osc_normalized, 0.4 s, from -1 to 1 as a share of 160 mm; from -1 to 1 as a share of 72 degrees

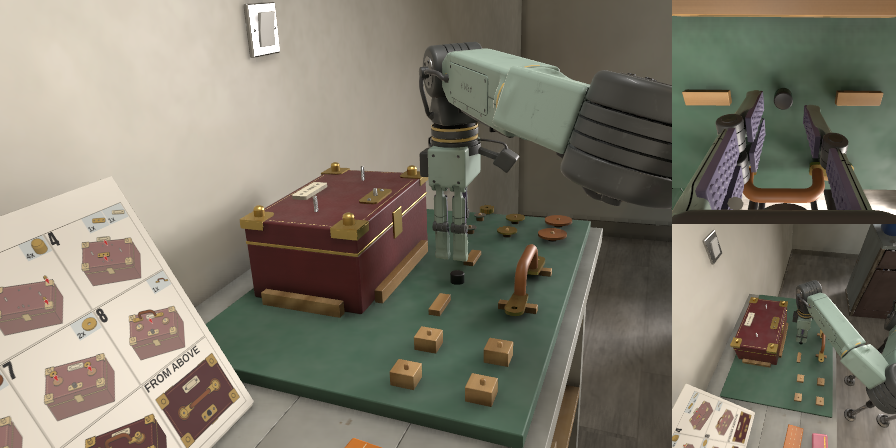R 608 53 883, 0 0 -100, 4 -100 0, 35. Camera 333 851 1223, 48 -81 -34, -87 -48 -8

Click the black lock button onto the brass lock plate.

[-0.005, 0.000, -0.034, 0.000, 0.000, 0.000, 0.42]
